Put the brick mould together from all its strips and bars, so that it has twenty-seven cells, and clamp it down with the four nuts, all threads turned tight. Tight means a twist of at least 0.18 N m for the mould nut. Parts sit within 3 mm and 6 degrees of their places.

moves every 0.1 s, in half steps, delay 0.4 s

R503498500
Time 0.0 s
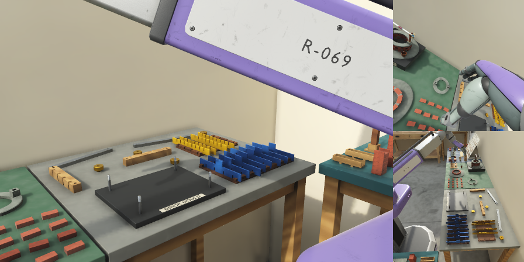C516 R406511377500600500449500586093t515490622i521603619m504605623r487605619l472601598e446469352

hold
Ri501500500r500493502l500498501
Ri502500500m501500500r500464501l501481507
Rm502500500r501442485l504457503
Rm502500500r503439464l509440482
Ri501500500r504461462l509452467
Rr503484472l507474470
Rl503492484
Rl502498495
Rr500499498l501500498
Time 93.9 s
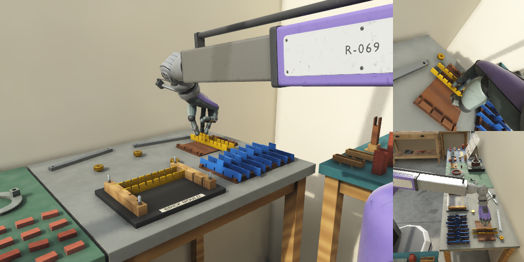C516 R503571505500600500572500569015t515532621i524563623m506563623r492531578l482532570e499517461

hold
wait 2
R501514498t500502500i500496499m500497500
R503530500499500502500t500504500i500494499m500496500
R503536500i500496499m500496500
R503528500t500504500i500499500m500495500
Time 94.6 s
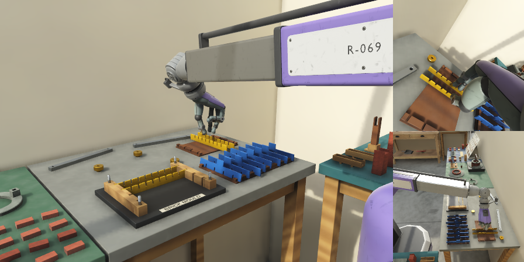C516 R507571507500600500577500563015t515532621i524563623m506563623r492531578l482532570e501518465

R501516498i500498499m500495500
Rt500503500i500496499m500495500
Rt500503500i500497499m500495500
Rt500504500i500503501
Rt500499500i500501500m500501500
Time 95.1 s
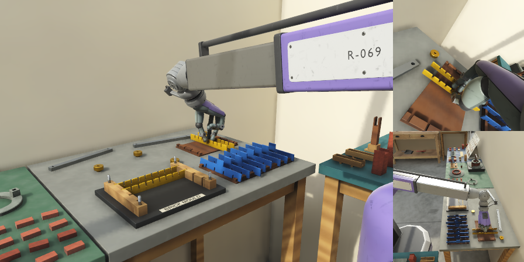C516 R507578507500600499577501563007t515536622i524558622m506558623r492531578l482532570e501523466

Ri500498500
Ri500497499
Ri500503501
Ri500501500
Ri500497499
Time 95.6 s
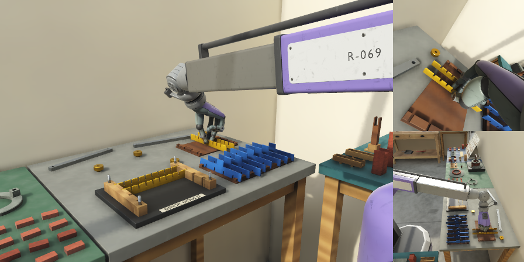C516 R507578507500600499577501563002t515538622i524557622m506554624r492531578l482532570e501524466

Rt502517493i498491497m499491496r500500498l501500499
Rt500501500i500502501m500498500r499500500l500500501
Rt501506498i499500500m500497498l500500501
Rt503522490i498489496m499489494r500499497l501500498
Rt506537477i496479491m498481488r501499496l502499496
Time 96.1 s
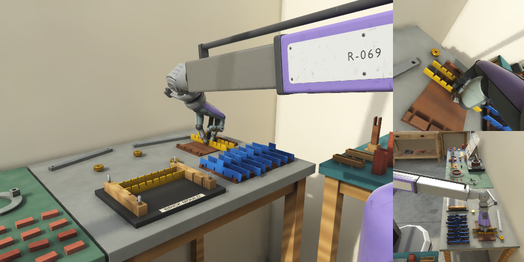C516 R507578507500600499577501563003t515537622i524556621m506555623r492531578l482532570e501524466

Rt507539472i495477489m498478486r501499496
Rt507539472i495477488r500499496l502499496
R503494500m498478486r500499496l501499496
R503482500r500499496l501499496
R501466498r500499496l501499496
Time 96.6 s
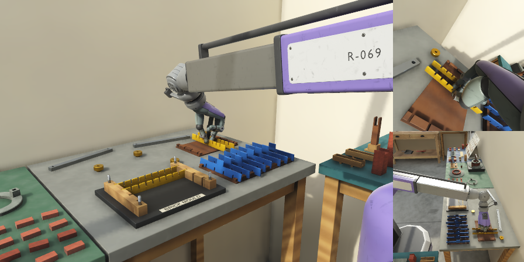C516 R507578507500600499577501563000t515541621i523554621m506552622r491530576l482532568e501524466

R501448498r500499496
R501436498r500499496l500500498
R503446500t506538473r500499496
R503460500
R503480500r500500497l500501499
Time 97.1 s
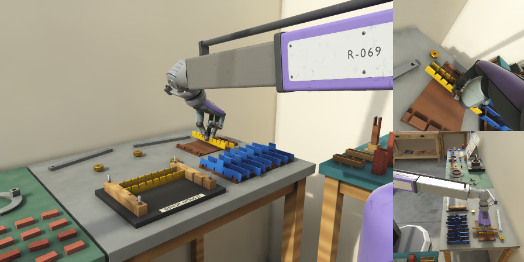C516 R507575507500600499577501563000t516542621i523554621m506552622r492529571l484530562e501521465

R501490498
hold
R501496498r500500497l501501499
hold
hold
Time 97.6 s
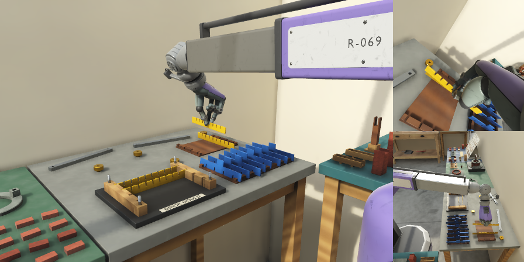C516 R508564507500600499577501563000t515542621i523554621m506552622r492528567l483530559e501511465

B499500500
B490500500
B477500500
B467500500
B468500500
B481500500
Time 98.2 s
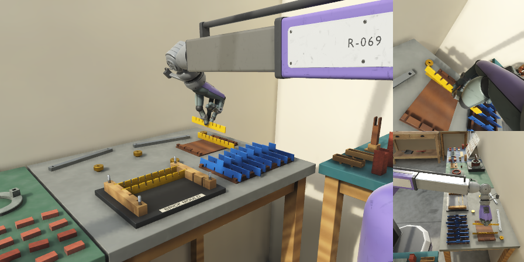C516 R507564507500600499577501563000t515542621i523554621m506552622r492528564l483531557e501511465

hold
hold
hold
hold
Rt505538474r499501498
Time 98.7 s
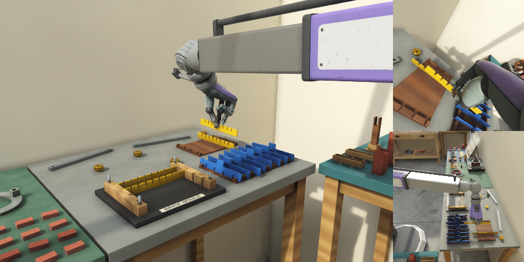C516 R515563495500600500577501563000t515542621i523554621m506552622r492528564l483531557e508511454

hold
hold
R498498489500494500500
R492498477500486500500
R486498462501478498500
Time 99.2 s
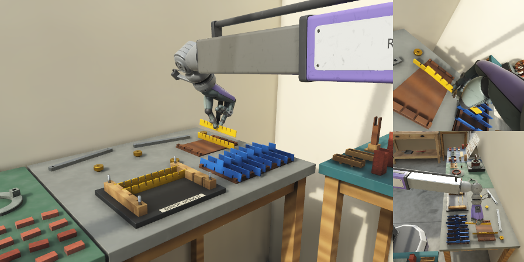C516 R514564496500600499577501563000t515542621i523553621m506552622r492528564l483531556e508511454

R482498451501472498500
R478498443503466500500
R477498440503462500500
R476498439503462500500
R476498439501462498500
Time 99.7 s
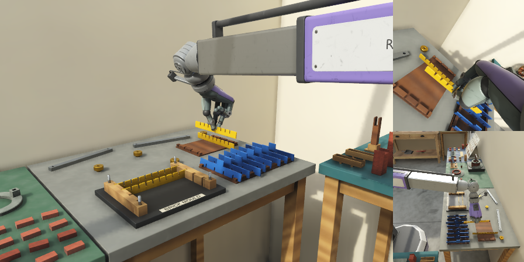C516 R511564491501600500569500572000t515542621i523553621m506552622r492528564l483531556e508511449

R475498436503462500500
R477498438503462500500
R477498438503462500500
R476498439503462500500
R476498439502464501500
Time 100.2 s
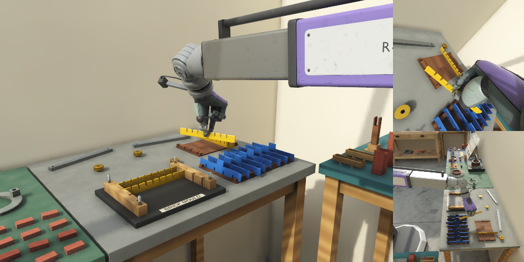C516 R505564476502600502542497591000t515542621i523553621m506552622r492528564l483531556e510512429

R476498439502462501500
R477496438502462501500
R479498439502462501500
R477498440502464501500
R476498439502462501500t504537475i495477488l500500501
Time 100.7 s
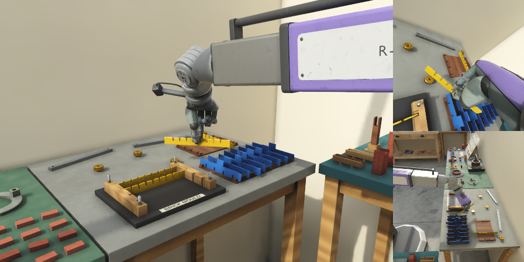C516 R498564460501600505509494599000t515542621i523553621m506552622r492528564l483531556e514512411

R477498438502462501500
R479498439502462501500
R477498440503462502500
R476500439503462502500
R477500440500462503500
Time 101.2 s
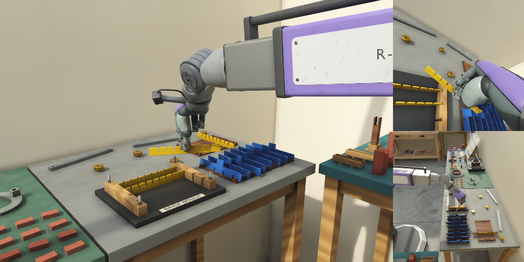C516 R491563444499600508475492596000t515542621i523553621m506552622r492528564l483531556e518512397

R478500443500464503500
R480508447500466503500
R482520454500470503500
R489528472499482502500
R498530489
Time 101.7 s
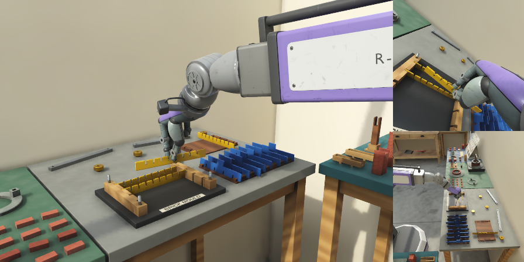C516 R484564428495599509444490582000t515542621i523553621m506552622r492529564l483531556e522513386

R501520498500498500500
R503508500
hold
hold
R503498500500502500500
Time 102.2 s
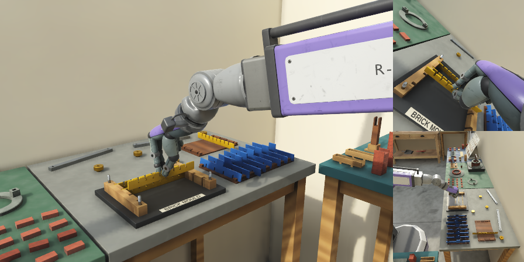C516 R481570420493599509431489571000t515542621i523553621m506552622r492529564l483531556e523517381

R503500500502504501500
R503500500502504501500
R504500501502504501500
hold
hold
hold
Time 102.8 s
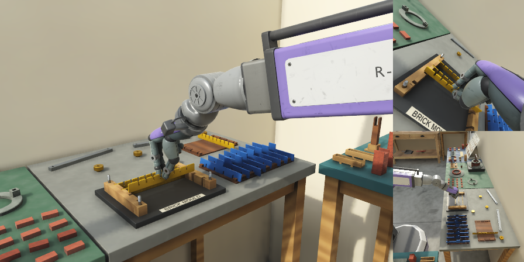C516 R481570420493599509431489571000t515542621i523553621m506552622r492529564l483531556e523519381

R503500500499502502500
R503502500
R502506501
R502508501
R503514500
R503518500
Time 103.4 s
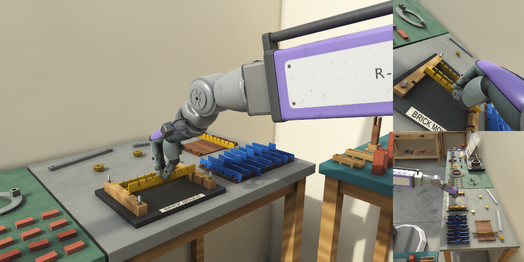C516 R481571420492599510433487573000t515542621i523553621m506552622r492529564l483531556e523519380

R503518500
R503516500
R503510500
R503504500
R503500500
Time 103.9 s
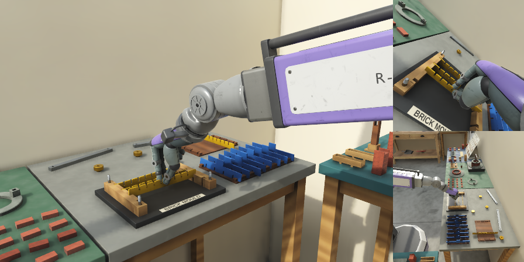C516 R481574420492599510433487574000t515542621i523553621m506552622r492529564l483531556e523522380

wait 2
Rt503529484i496482492m498483490r500500499
R501498498t500510496i499494498m500494497
Rt500499500i500501500m500501500r499500500l499500500
R503496500r499500500l499500500
R503486500t500500499r500500499l501500500
R503474500t500500499i499500500m499500499r501500500l501500500
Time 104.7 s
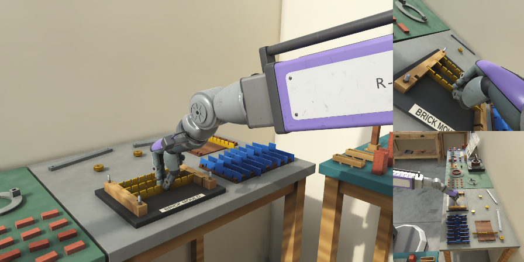C516 R481577421492599510433487574000t515542621i523553621m506552623r492529564l483531556e523524380

R503458500t500498500i500502501m500503500
R502450501t500493500i500507501m500508499r500500503l500500502
R503458500t500493501i500507502m500508500r499501506l500500508
R503470500t500495501i500505501m500505500l500500510
R503484500t500499501i500501500r499502509l500501510
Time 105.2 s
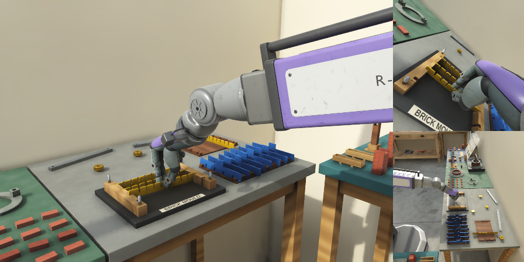C516 R481574420492599510433488574001t515539621i523556621m506555623r492528564l482531556e523522380

R500492500
hold
Rr500501503l500501502
Rl500501502
hold
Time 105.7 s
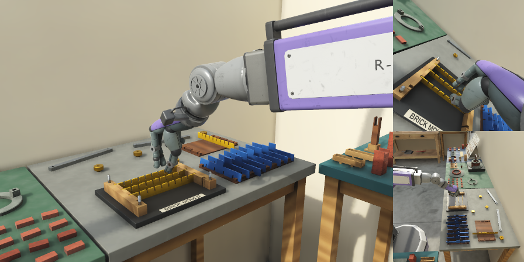C516 R481566420492599510433487574016t515532622i523563623m506563623r492529571l482531564e524515380

B501500500
Rl501500501 B509500500
B521500500
B531500500
Rl500500501 B530500500
B519500500
hold
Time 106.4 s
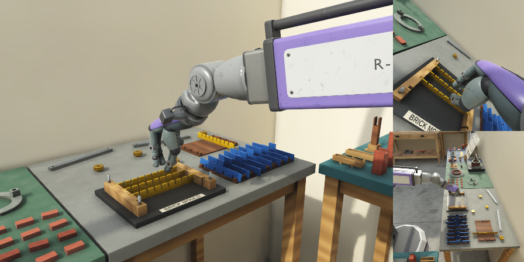C516 R480565421492599510433487573015t515533622i523562623m506563623r491531578l482532570e523515381

hold
hold
hold
hold
hold
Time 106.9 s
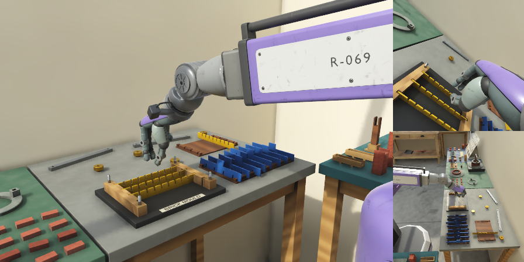C516 R474566432492599510433488574015t515533622i523562623m506563623r491531579l482532570e517515391

hold
R507498510500506500500
R514498525500514500500
R520498543498524499500
R528498556497532498500
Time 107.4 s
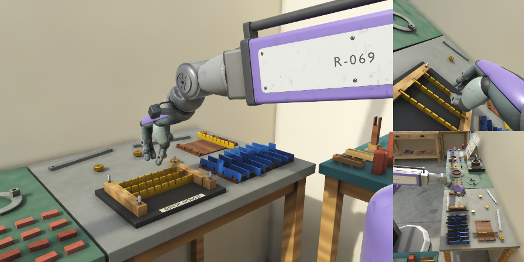C516 R475565431492599510433487574015t515533622i523562623m506563623r491531579l482532570e517515390

R533498562497538498500
R533498565498540499500
R534498568498540499500
R534498571498540499500
R534498571498540499500
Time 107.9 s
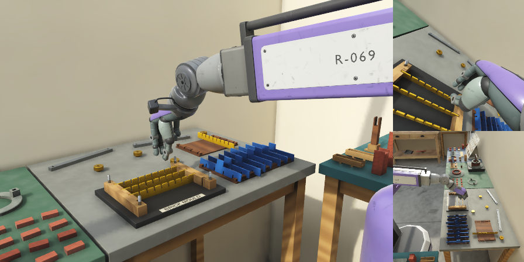C516 R478565439494599509445489583015t515533622i523562623m506563623r491531579l482532570e516514395

R534498568498540499500
R534498568498540499500
R534498568497542498500
R534498568496540499500
R534498568497540500500
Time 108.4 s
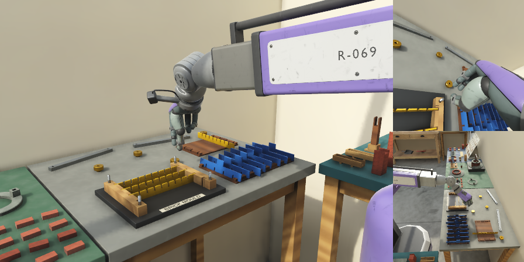C516 R488565458499600508481492598015t515533622i523562623m506563623r491531579l482532570e514514407

R534498568497540500500
R534498568498540499500
R534498568498540499500
R535498569497540500500
R534496568499540502500
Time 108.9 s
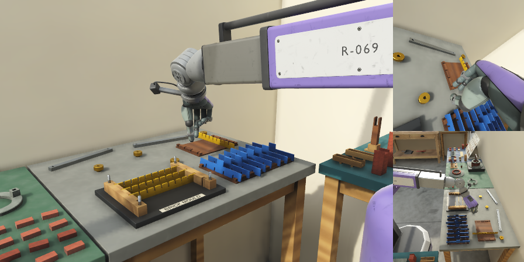C516 R496565476501600504518495598015t515533622i523562623m506563623r491531579l482532570e510513424

R534496568499538502500
R535498566499540502500
R535500566497540500500
R532504564497538500500
R528512556499532502500
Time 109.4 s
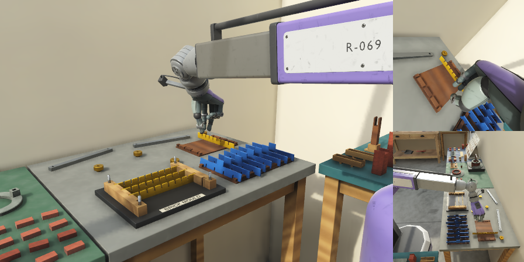C516 R505565494501600502551498586015t515533622i523562623m506563623r491531579l482532570e507513444

R521520538500522500500
R511526518500510500500
R505520504
R503508500
hold
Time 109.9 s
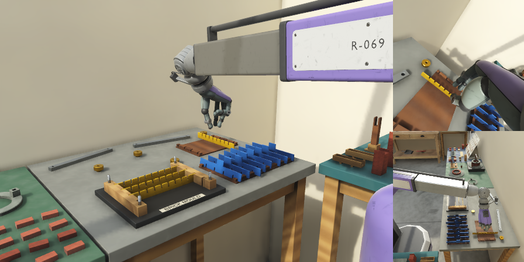C516 R513567510500600499576501565015t515533622i523562623m506563623r491531579l482532570e506514466

R501498498
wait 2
R501514498502502501500t500504500i500499500m500497500
R501532498t500505500i500497500m500496500
R501536498t500505500m500496500
R501530498t500505500i500497499m500495500
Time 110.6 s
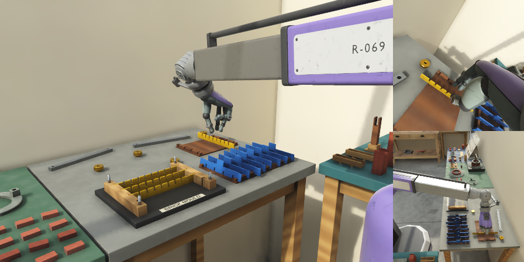C516 R513571512500600499578500563015t515533622i523562623m506563623r491531579l482532570e506517469

R501516498t500504500i500496499m500495500
Rt500504500i501498500m500495500
Ri500501500m500497500
Rt500499500m500501500
Ri500498499
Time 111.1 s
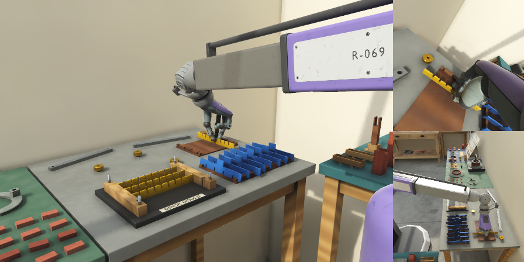C516 R513578512500600500578500562004t515539622i523558622m506557623r491531579l482532570e506523469

Ri500496499
Ri500497499
Ri500503501
Ri500501501
Ri500503501
Ri500498500
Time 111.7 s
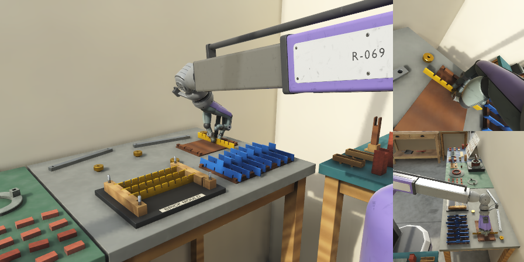C516 R513579512500600500578500562002t515539622i524556621m506556623r491531579l482532570e506524469

Ri500496499
hold
Rt500502499m500499499
Rt502519492i498493498m499490496r500499497l501500499
Rt505534480i496485494m499482490r500499496l501499496
Rt508543469i495478489m498477486r500499496l502499496
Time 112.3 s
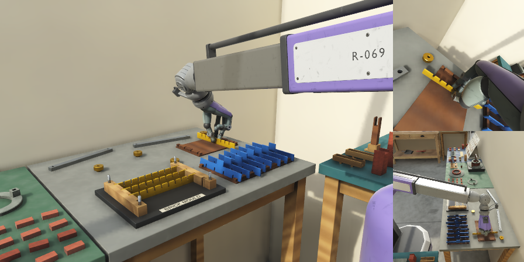C516 R513578512500600500578500562003t515539622i524556621m506557623r491531579l482532570e506524469

R501494498t508541470r500499496l502499496
R501482498i498477489m499480487r500499496l502500496
R501466498t508540471r500499496l501499496
R503446500r500499496l501499496
R502436501r500499496l501499496
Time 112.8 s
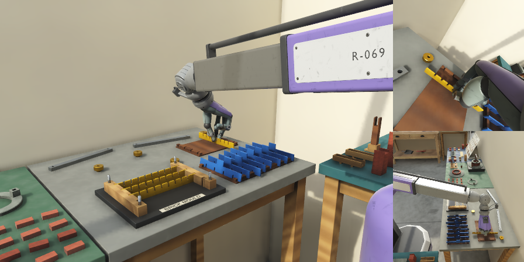C516 R513578512500600500578500562000t514542621i521554621m505553622r491531576l482531567e506524469

R501446498
R501462498r500499496
R501480498
R503490500r500500496l500501499
hold
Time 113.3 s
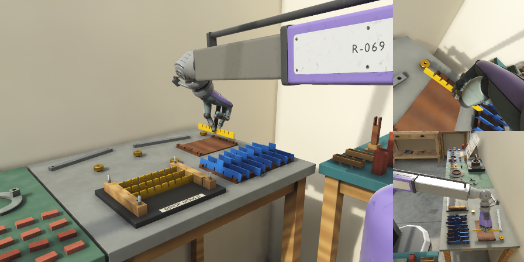C516 R513569512500600500578500562000t515542621i522554621m507553622r492529571l484530561e506516469

hold
Rr500500497l500501499
hold
B499500500
B490500500
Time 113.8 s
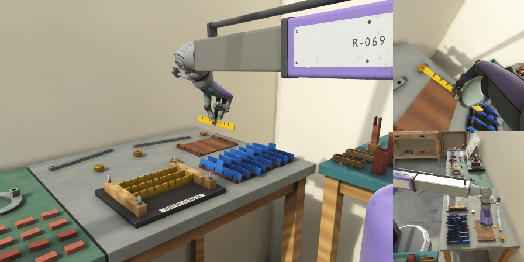C516 R513564512500600500578500562000t515542621i522554621m507553622r492528567l484530558e506511469

R501496498 B475500500
B462500500
Rt506539472r500500498 B458499500
B464499500
B478500500
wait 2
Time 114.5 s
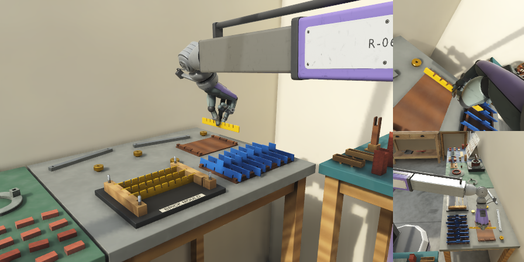C516 R518564504500600500578500562000t515542621i522554621m507553622r492528565l483531556e511511461

hold
hold
hold
hold
hold
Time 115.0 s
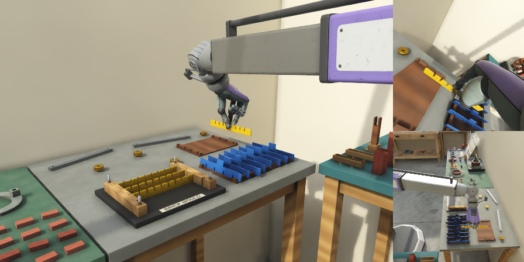C516 R523563495500600500578500562000t515542621i522554621m507553622r492528564l483531556e516511453

R497498488500494500500
R490498473500486500500
R482498454503476500500
R476498442503468500500
R473496432502462501500
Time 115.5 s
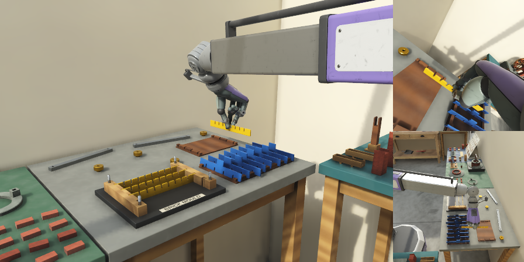C516 R523564495500600500578500562000t515542621i522554621m507553622r492528564l483531556e516511453

R472496431500460500500
R471498428503460500500
R473500430503462500500
R471498428502460501500
R471498428502460501500
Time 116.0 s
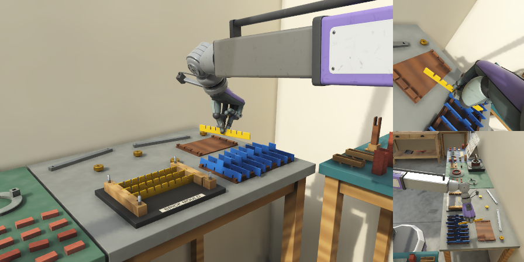C516 R517563482500600501559499581000t515542621i522554621m507553622r492528564l483531556e516511438

R471498428502460501500
R471498428502460501500
R473498430500460503500
R471498428500460503500
R472498431502460501500
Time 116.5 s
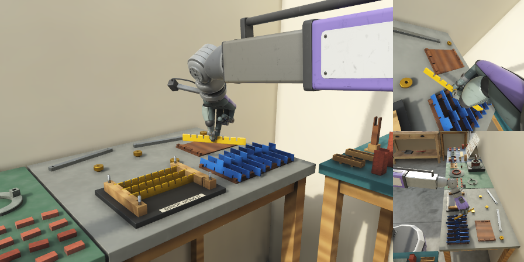C516 R509564464500600503527497596000t515542621i522554621m507553622r492528564l483531556e519512416

R472498431502460501500t506539473m498479487
R471498428502460501500
R471498428499460502500
R470498430499460502500
R472498431500462503500
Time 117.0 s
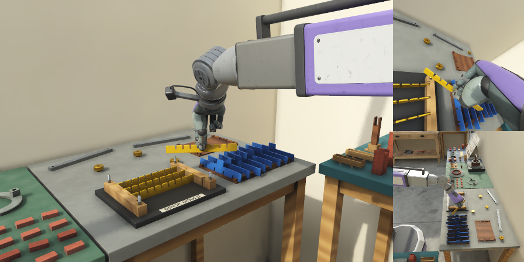C516 R501564446498600505491495599000t515542621i522554621m506553622r492528564l483531556e523512398

R473498430500460503500
R473500430500460503500
R473510437499464502500
R478520446499468502500
R487528468499480502500
